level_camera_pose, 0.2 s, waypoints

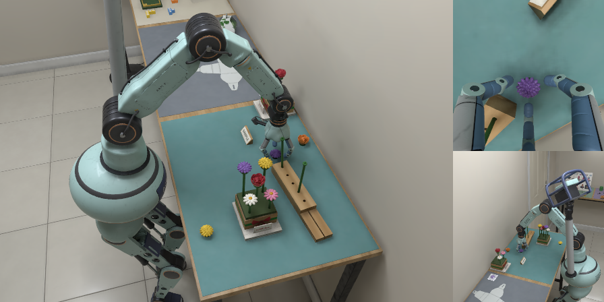R 178 1062 1018, 3 100 1, 87 -3 49, 59, tips 0 -37 146, 33 19 146, -33 19 146. Base. Camera 1944, 0 72 69, 100 1 0
R545765504503600501587497549059t500500500i500500500m500500500 B500500500

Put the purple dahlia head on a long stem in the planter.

R545766504503600501587497549053t500504500i496498500m503498500
